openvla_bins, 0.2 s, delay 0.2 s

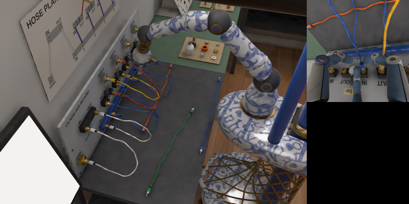R -68 -170 1592, -14 50 86, -87 36 -35, 25, tips 0 -20 132, 17 12 132, -19 8 132. Base. Camera 2029, -1 -69 -72

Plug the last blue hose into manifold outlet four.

169 126 130 128 155 164 48 128 128 128 128 128 128 128 128 128 128 128 128
